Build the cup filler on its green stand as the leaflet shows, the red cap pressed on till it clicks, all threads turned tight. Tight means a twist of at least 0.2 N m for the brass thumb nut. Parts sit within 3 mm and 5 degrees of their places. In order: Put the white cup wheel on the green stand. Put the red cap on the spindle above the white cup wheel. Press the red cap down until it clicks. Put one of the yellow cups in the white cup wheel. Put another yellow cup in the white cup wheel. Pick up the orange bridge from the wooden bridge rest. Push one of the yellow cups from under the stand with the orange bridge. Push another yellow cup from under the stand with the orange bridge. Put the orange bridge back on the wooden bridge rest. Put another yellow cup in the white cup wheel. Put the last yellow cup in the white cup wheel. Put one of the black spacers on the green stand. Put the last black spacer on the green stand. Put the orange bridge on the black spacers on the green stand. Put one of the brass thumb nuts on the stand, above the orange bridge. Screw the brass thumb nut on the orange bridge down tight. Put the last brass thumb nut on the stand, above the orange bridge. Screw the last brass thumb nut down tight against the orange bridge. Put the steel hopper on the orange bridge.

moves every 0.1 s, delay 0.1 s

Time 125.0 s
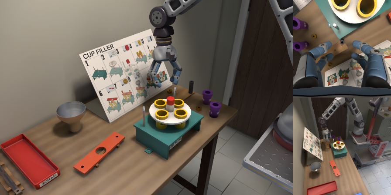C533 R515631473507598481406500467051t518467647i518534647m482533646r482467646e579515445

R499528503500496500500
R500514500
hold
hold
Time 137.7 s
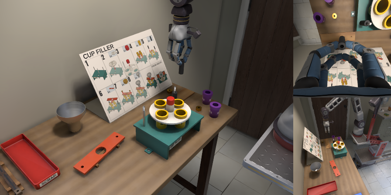C533 R527610483500600500432500427013t518486646i518515646m482505643r482495643e597505438

R468493454499490500500
R469493454499490500500
R470493454499490501500
R469493453500490501500
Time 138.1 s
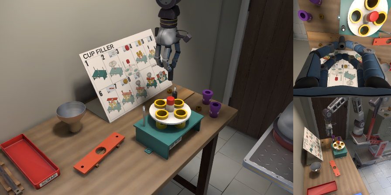C533 R514607463501600500444500417013t518486646i518515646m482505643r482495643e594505432

R469493453500490500500
R468493453499490500500
R469493454499490500500
R470496455499490500500
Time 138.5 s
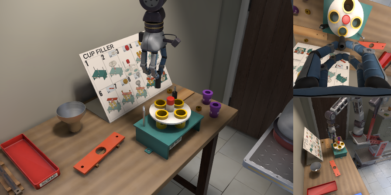C533 R501604444500600500456500410013t518486646i518515646m482505643r482495643e588507426

R471501456500489500500
R477509465500491501500
R487516480499494501500
R495516494
